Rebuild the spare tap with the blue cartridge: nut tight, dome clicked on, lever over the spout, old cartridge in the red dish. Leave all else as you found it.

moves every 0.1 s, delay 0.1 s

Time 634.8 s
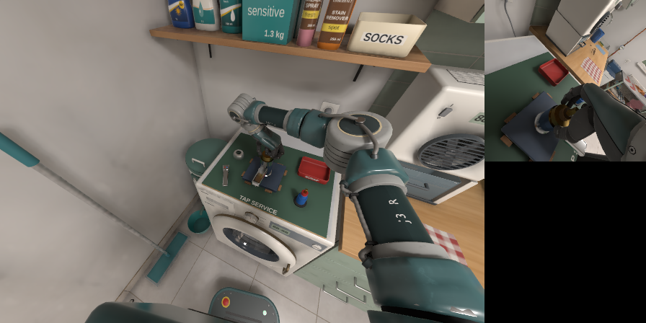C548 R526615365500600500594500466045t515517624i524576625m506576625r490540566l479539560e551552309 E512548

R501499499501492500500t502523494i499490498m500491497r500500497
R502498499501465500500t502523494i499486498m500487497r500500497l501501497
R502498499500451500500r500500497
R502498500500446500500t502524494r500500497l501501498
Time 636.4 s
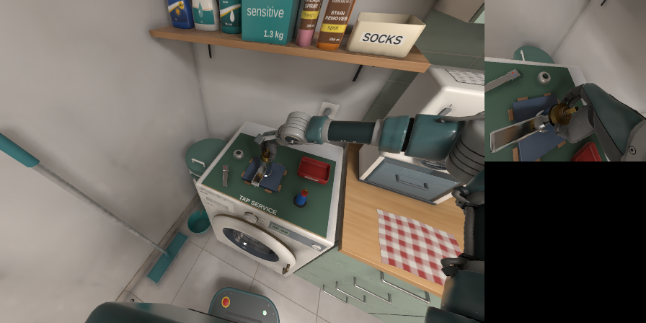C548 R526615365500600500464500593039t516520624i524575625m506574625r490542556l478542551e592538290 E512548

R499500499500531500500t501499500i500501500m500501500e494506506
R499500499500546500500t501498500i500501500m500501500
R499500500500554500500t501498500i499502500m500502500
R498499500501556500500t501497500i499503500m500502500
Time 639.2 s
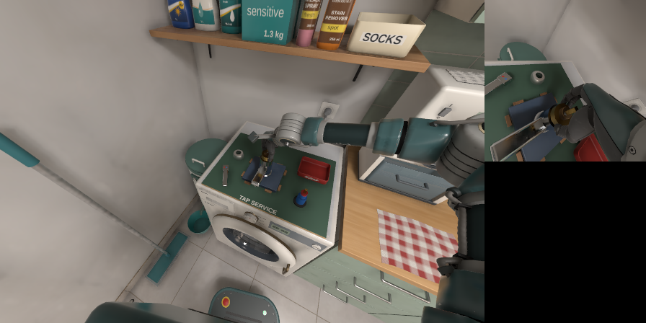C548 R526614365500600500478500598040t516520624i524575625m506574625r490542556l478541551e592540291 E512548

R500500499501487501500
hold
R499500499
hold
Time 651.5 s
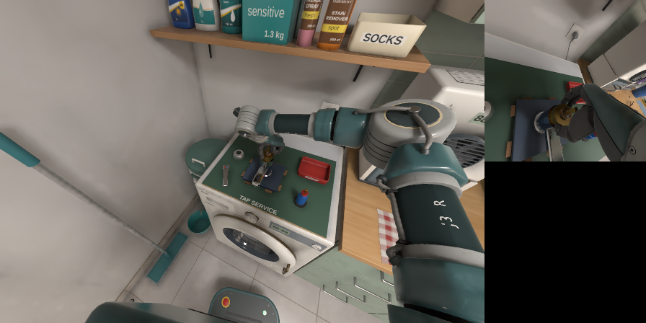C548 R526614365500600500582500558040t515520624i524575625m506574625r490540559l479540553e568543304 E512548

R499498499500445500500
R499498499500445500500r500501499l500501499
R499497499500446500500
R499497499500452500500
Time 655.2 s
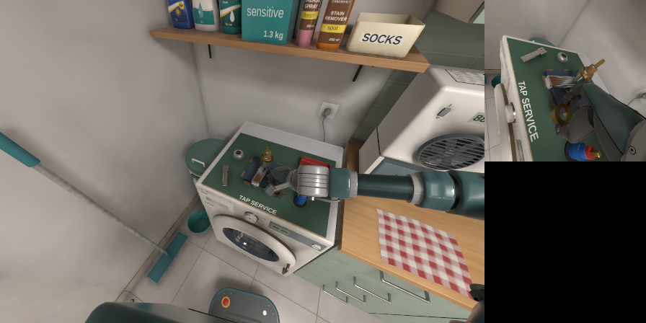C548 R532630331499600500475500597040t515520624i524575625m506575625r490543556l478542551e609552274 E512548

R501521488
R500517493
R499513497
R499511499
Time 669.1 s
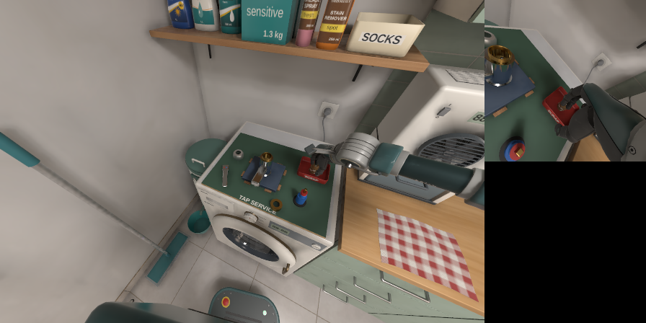C548 R568616347500600502514498599039t515520624i523574626m506574625r490540566l478539559e617548259 E512548

R476501464e503501492
R483506475e500501498
R489509485
R494507493499500500500
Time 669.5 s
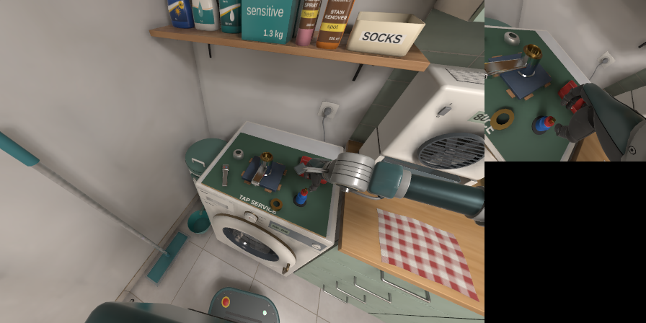C548 R559617332500600501513499599039t515520624i523574626m506574625r490540566l478539559e619548256 E512548

hold
hold
hold
R499509499
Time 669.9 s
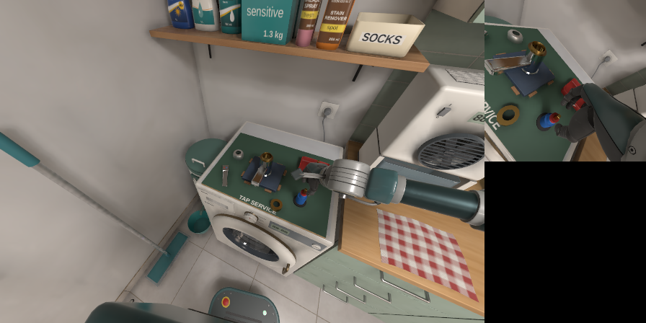C548 R558620330500600500513500599039t515520624i523574626m506574625r490540566l478539559e618549257 E512548

R499519499
R499524499
R500523499500499499500
R499520499
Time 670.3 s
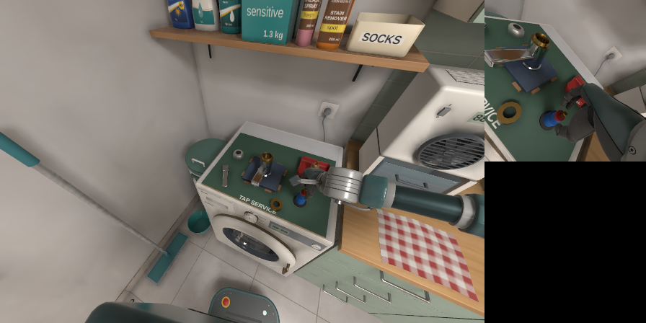C548 R558628330500600500513500599039t515520624i523574626m506574625r490540566l478539559e618552258 E512548

R499516499
R499509499
hold
hold
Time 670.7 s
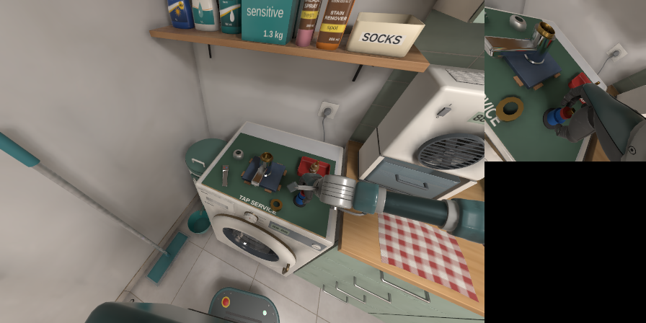C548 R558633330501600500512500599039t515520624i523574626m506574625r490540566l478539559e617555259 E512548

Rt500503500i500496500m500497500
Rt500508500i500491500m500491500
Rt500512500i500487500m500488500
Rt500511500i500487500m500488500
Rt500510500i500493500m500494500
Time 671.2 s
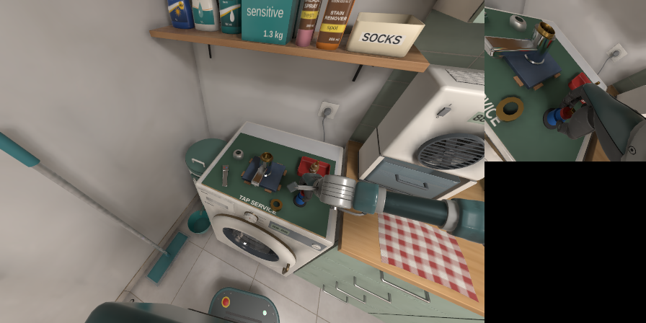C548 R558633330501600500512500599020t515528625i524564626m506564626r490540566l478539559e617555259 E512548

Rt501505498i499496498m500498498
Rt502516494i498492496m499494496r500500498l501500498
Rt503525490i498486495m499488494r500500497
Rt503528489i498485494m499488494r500500497l501500497
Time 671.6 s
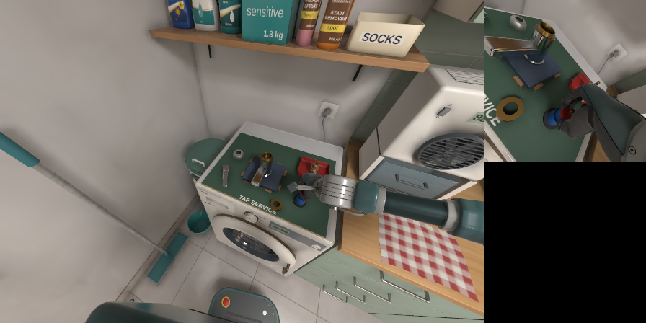C548 R558633330501600500512500599018t515530624i524562626m506562625r490540565l479539558e617555259 E512548

Ri497484494m500487494r500500497
Ri497484494r500500497l501500498
Rm500487495r500500497l500500498
Rr500500497l500500498
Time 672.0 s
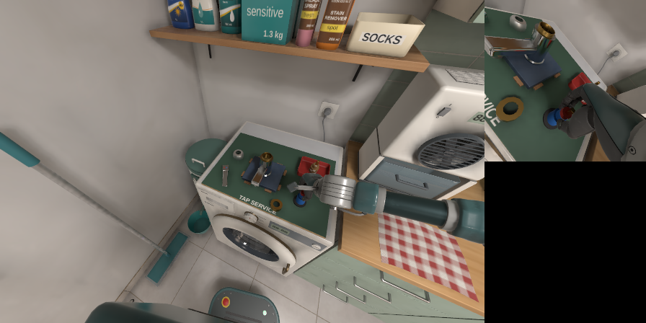C548 R558633330501600500512500599017t515530624i524562626m507562625r490540561l479539555e617556259 E512548

hold
Rr500501497l500501498
hold
hold
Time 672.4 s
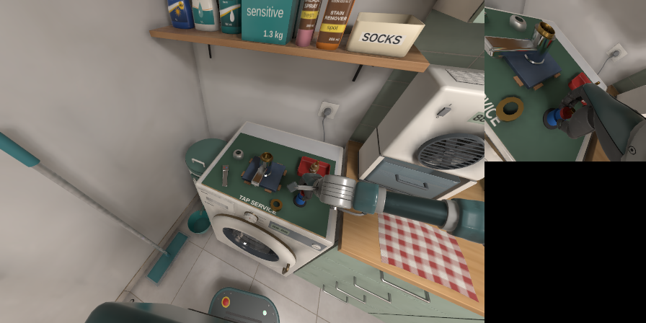C548 R558633330501600500512500599017t515530624i524562626m507562625r490541558l479540553e617556259 E512548

R499492499t504527489r499501499l500501499
R498485500
R494482504
R490481510r500501499l500501499
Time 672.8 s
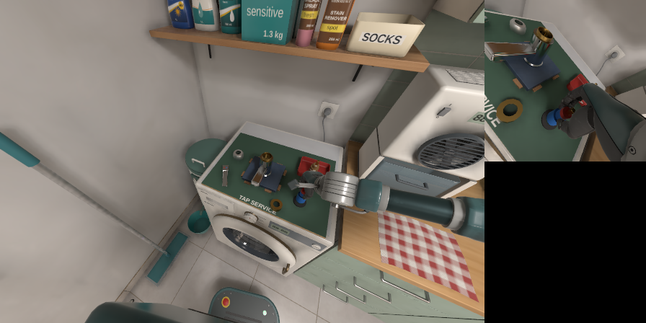C548 R558629330501600500512500599016t515530624i524562626m507562625r490542557l478541552e618554259 E512548

R483478518e490486520
R477474524
R473471527
R472471528
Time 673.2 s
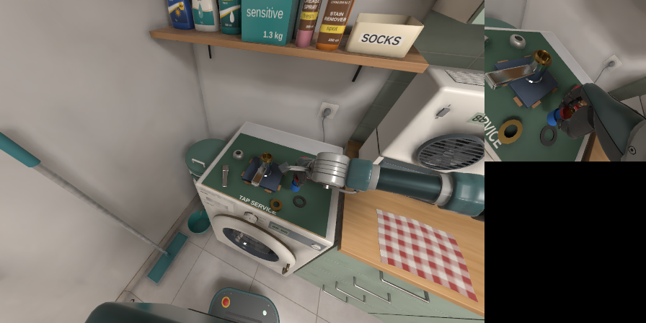C548 R550620339500600500512500599016t515530624i524562626m507562625r490542556l478542551e613549267 E512548

R472470528
R472470528
R472471529
R472475530
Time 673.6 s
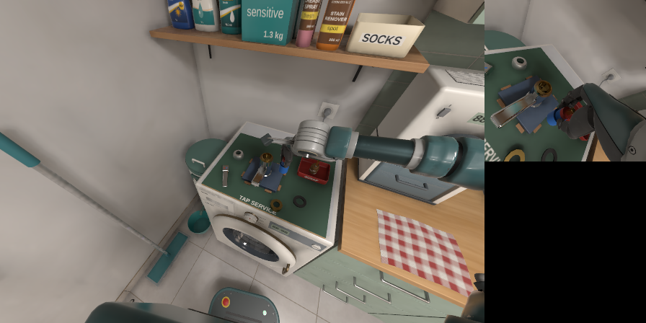C548 R538607352500600500512500599016t515530624i524562626m507562625r490542556l478542551e604543279 E512548

R473481528501500500500
R475488524
R481495518
R488500511
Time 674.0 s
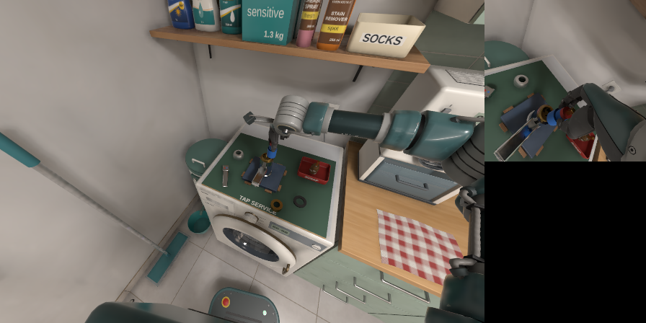C548 R528600363500600500512500599016t515530624i524562626m507562625r490542556l478542551e593539289 E512548

R494502505
hold
hold
hold
R498500498501502499500
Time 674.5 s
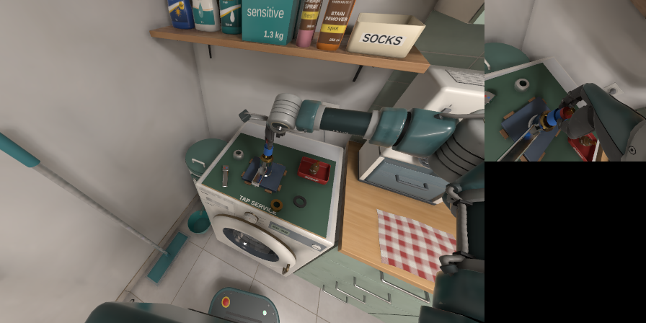C548 R526601366500600500512500599016t515530624i524562626m507562625r490542556l478542551e590540292 E512548

R498501497501503499500
R498503497501502499500
R498505498500501499500
R498504499
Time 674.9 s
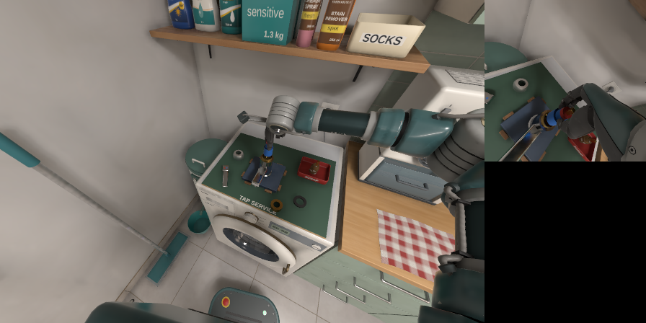C548 R526602365501600501515498599016t515530624i524562626m507562625r490542556l478542551e589540293 E512548

hold
hold
R499499499
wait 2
R498500499
R498502499
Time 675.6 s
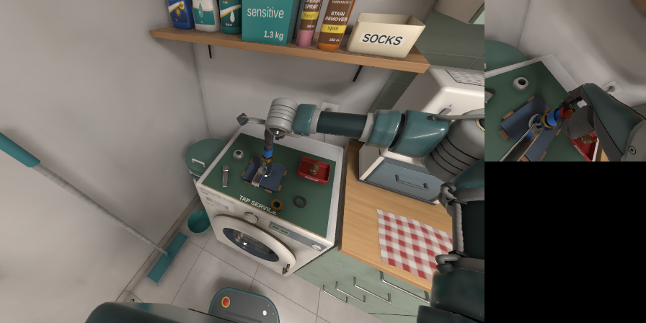C548 R526603365502600501515499599016t515530624i524562626m507562625r490542556l478542551e589541293 E512548

R499505499
R499506499
R499505499
R499505499
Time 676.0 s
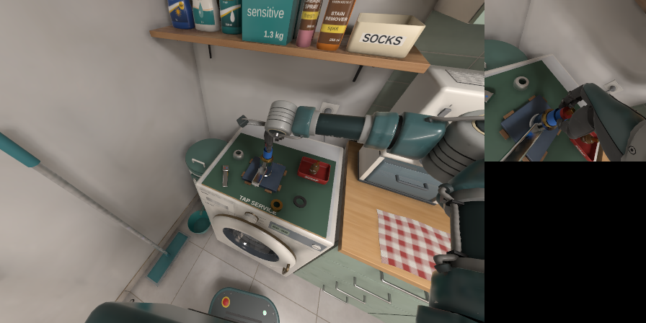C548 R526605365502600501515499599016t515530624i524562626m507562625r490542556l478542551e589542293 E512548

R499505499
hold
hold
hold
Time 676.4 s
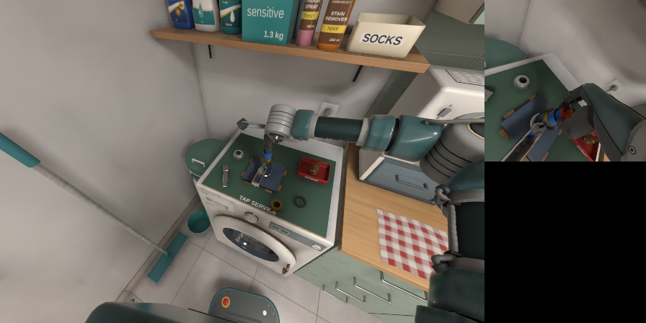C548 R526607365502600501515499599016t515530624i524562626m507562625r490542556l478542551e589543293 E512548

R498504499
R498509499e499503501
R499511499e499504501
R499510499t505527490i497483494m499487494r500501500e498505502
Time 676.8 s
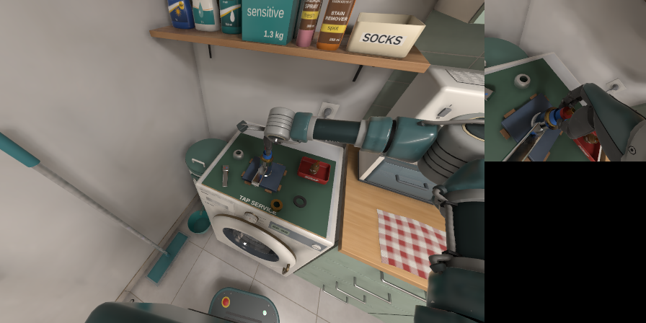C548 R526609365502600501515499599016t515530624i524562626m507562625r490542556l478542551e588543294 E512548

R499511499
R499511499
R498511498
R498514498
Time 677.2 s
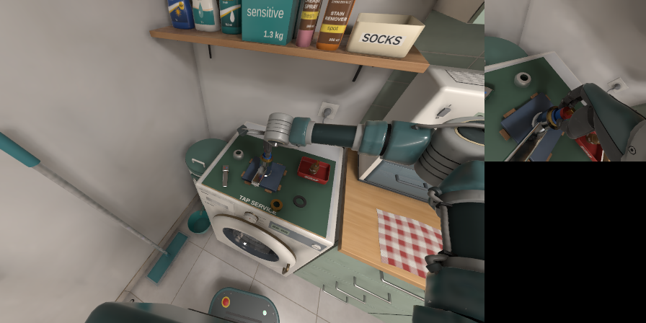C548 R526612366502600502515498599016t516530624i525561626m507561625r490543556l478542551e588545295 E512548

R499515499t502527489i496485494
hold
R499514498
hold
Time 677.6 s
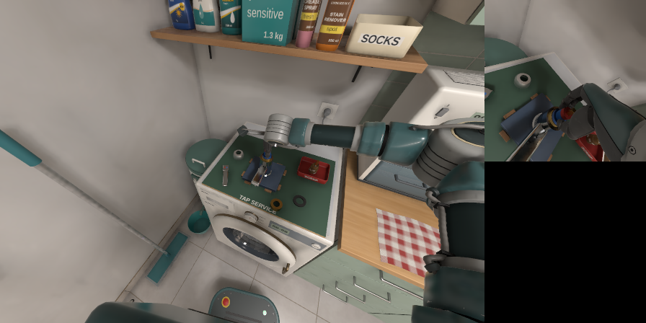C548 R526613367501600503515497599016t514530624i523561625m506561625r490543556l478542551e588546296 E512548

hold
R499506498
R499500498t503521493i499489497m499491496
R499499498t501507499i500496499m500496499
Rt500499500i499500500m501500500
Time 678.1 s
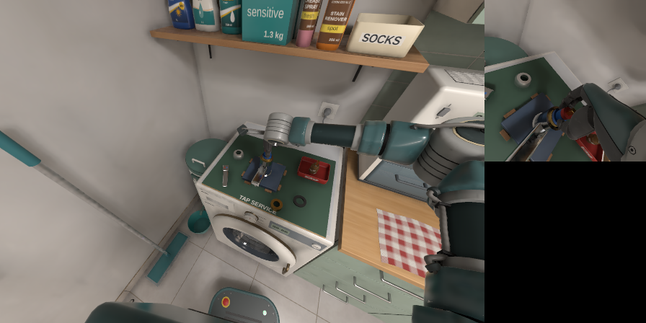C548 R525612366502600501515498599017t514530624i524561625m506561625r490543556l478542551e588545295 E512548

Rt500499500i499501500m500501500
Rt500499499i499502499m500502499
Rt500498499i500502499m500502499
Rt500495500i500506500m500507500r500499501l500499501
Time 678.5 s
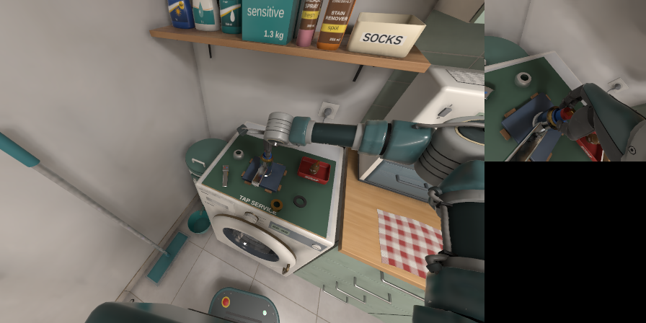C548 R525612365502600501515499599021t514527624i523563625m506563625r490543556l478542551e588545294 E512548

R499499499t500492501i500510501m500511501r500500503
Rt501495501m500508501r500499504l501498505
Ri500504500r500497505l501499503
Rr500498506l501499506
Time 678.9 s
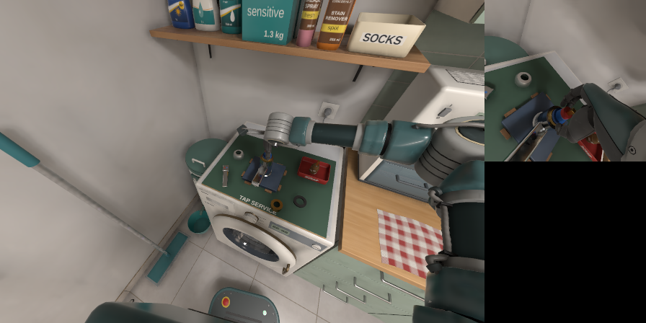C548 R526612365502600501515499599038t514520624i523573626m506573625r490543559l478540553e588545294 E512548

Rr500499505
Rl500499504
Rr500500502
hold
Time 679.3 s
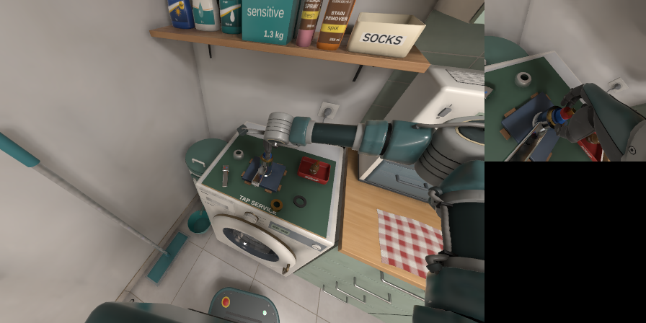C548 R526612365502600501515499599038t515520624i523573625m506573625r490540566l478539560e588545294 E512548

hold
R499498499
R499491499
R499482499t500497500i500503500m500503500
R499475499500498500500t500492500i500508500m500508500
R499471497500496500500t500490500i500510500m500510500
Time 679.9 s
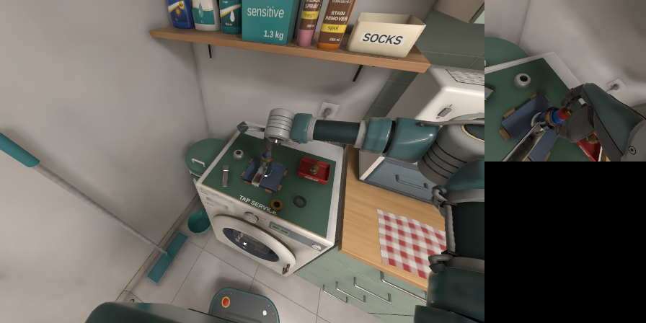C548 R526608365502600501515499599040t515520624i523574625m506574625r490540566l478539560e588543294 E512548

R501472484500495500500
R505477468500493500500
R507488457500492501500
R508500453499492501500
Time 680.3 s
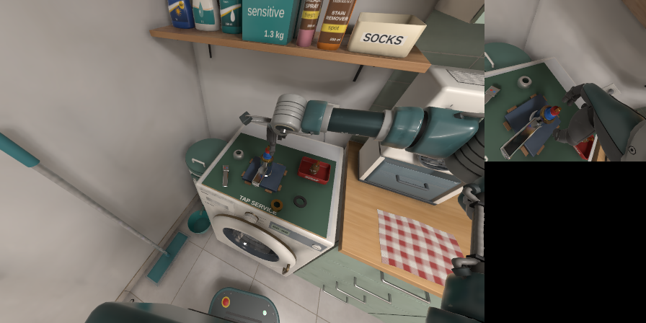C548 R527597358502600501507499600059t515510624i523584625m507584625r490540566l478539560e594537288 E512548

R507514456499492500500
R506526461499492500500
R504536468499492500500e515517485
R503542474499493500500e513520488
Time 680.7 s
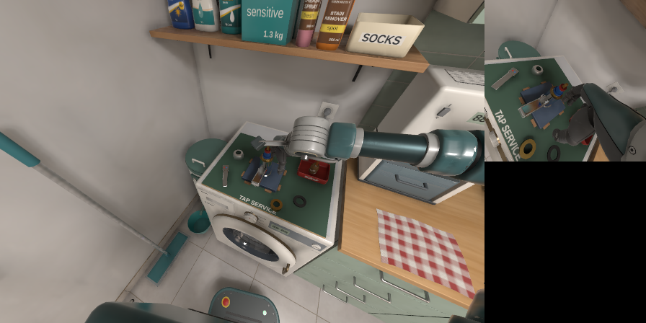C548 R530602340501600501495499600059t515510624i523584625m507584625r490540566l478539560e605540278 E512548

R502544477499493500500e511523490
R503544478500493501500e511525488
R502539481500494501500
R502534484500495500500
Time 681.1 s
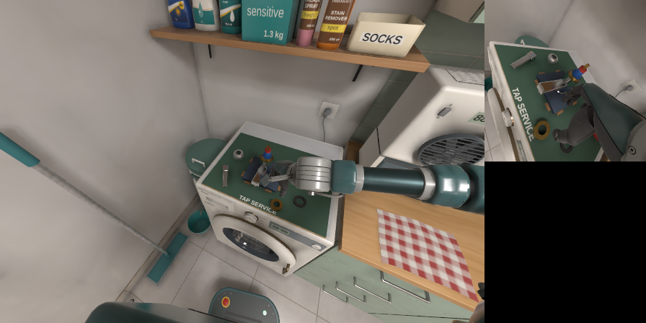C548 R532621330500600501484499599059t515510624i523584625m507584625r490540566l478539560e609549273 E512548

R501526489500496500500
R500519493
R499510497
hold
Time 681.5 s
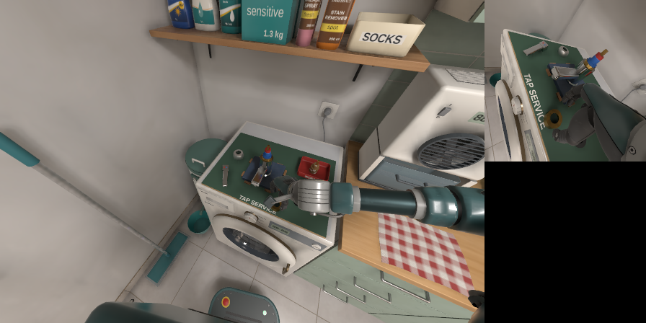C548 R533633325500600500479500598059t515510624i523584625m507584625r490540566l478539560e611556271 E512548

hold
hold
R499506500
R500513500
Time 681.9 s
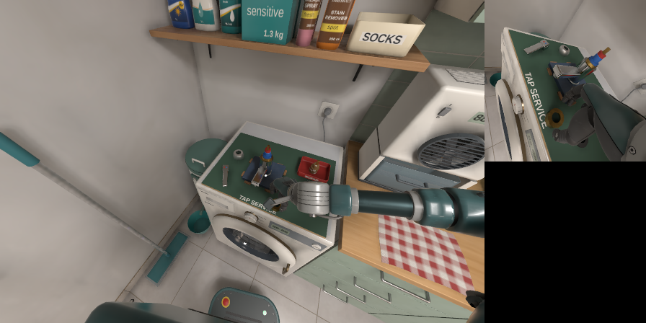C548 R533634325500600500479499598059t515510624i523584625m507584625r490540566l478539560e611557271 E512548

R500517500500500499500
R500517500
R500515499
R500511499
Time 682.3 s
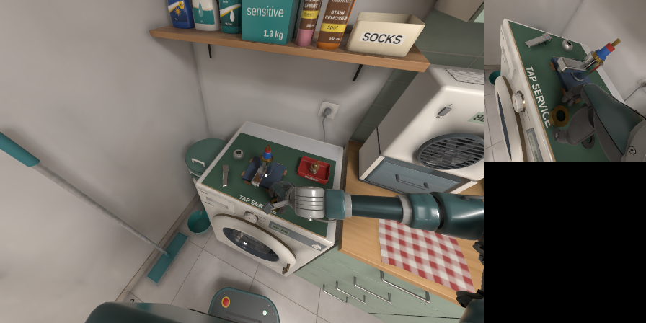C548 R533641325500600500479500598059t515510624i523584625m507584625r490540566l478539560e610561272 E512548

R499506499
hold
hold
Rt500504500i500497500m500497500
Rt500509500i500492500m500491500
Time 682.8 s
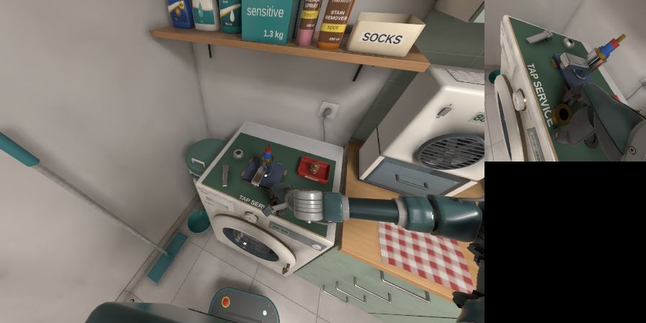C548 R534643325501600500479500598059t515510624i523584625m507584625r490540566l478539560e610563272 E512548

Rt500513500i500488500m500488500
Rt500507500i500492500m500492500
Rt500505499i500498499m500499499r500500499l501500499
Rt501515497i499495499m500495498r500500497l501501498
